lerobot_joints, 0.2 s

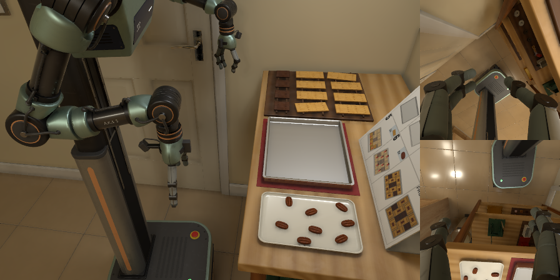R joints -40 2 141 1 -101 -89, 203 -236 99, 0 -1 -100, 0 100 -1, 126, tips 0 -75 146, 12 74 147, -12 74 147. L joints -27 63 113 56 -75 156, 323 444 87, 0 0 -100, 71 -70 1, 45, tips 0 32 145, 12 -31 147, -12 -31 147. Torso joints 916. Base. Camera 366 -852 728, -9 78 -62, 100 6 -6
{"right_j1.pos": -40.2, "right_j2.pos": 1.7, "right_j3.pos": 141.3, "right_j4.pos": 1.3, "right_j5.pos": -101.0, "right_j6.pos": -88.7, "right_grip.pos": 100, "right_thumb_x.pos": 0.0, "right_thumb_y.pos": -74.9, "right_thumb_z.pos": 145.6, "right_index_x.pos": 11.5, "right_index_y.pos": 73.7, "right_index_z.pos": 146.7, "right_middle_x.pos": -11.5, "right_middle_y.pos": 73.7, "right_middle_z.pos": 146.7, "left_j1.pos": -26.9, "left_j2.pos": 63.3, "left_j3.pos": 112.8, "left_j4.pos": 55.5, "left_j5.pos": -74.6, "left_j6.pos": 156.4, "left_grip.pos": 36, "left_thumb_x.pos": 0.0, "left_thumb_y.pos": 32.1, "left_thumb_z.pos": 145.4, "left_index_x.pos": 11.5, "left_index_y.pos": -30.5, "left_index_z.pos": 146.8, "left_middle_x.pos": -11.5, "left_middle_y.pos": -30.5, "left_middle_z.pos": 146.8, "t1.pos": 915.7, "forward.pos": 0.0, "left.pos": 0.0, "turn_left.pos": 0.0}

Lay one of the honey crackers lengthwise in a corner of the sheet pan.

{"right_j1.pos": -40.2, "right_j2.pos": 3.4, "right_j3.pos": 141.2, "right_j4.pos": 2.7, "right_j5.pos": -100.8, "right_j6.pos": -87.3, "right_grip.pos": 100, "right_thumb_x.pos": 0.0, "right_thumb_y.pos": -74.9, "right_thumb_z.pos": 145.6, "right_index_x.pos": 11.5, "right_index_y.pos": 73.6, "right_index_z.pos": 146.8, "right_middle_x.pos": -11.5, "right_middle_y.pos": 73.6, "right_middle_z.pos": 146.8, "left_j1.pos": -26.9, "left_j2.pos": 63.1, "left_j3.pos": 113.5, "left_j4.pos": 55.0, "left_j5.pos": -75.0, "left_j6.pos": 157.0, "left_grip.pos": 36, "left_thumb_x.pos": 0.0, "left_thumb_y.pos": 31.7, "left_thumb_z.pos": 146.1, "left_index_x.pos": 11.5, "left_index_y.pos": -30.9, "left_index_z.pos": 146.9, "left_middle_x.pos": -11.5, "left_middle_y.pos": -30.9, "left_middle_z.pos": 146.9, "t1.pos": 915.7, "forward.pos": 0.6, "left.pos": 0.8, "turn_left.pos": -0.1}
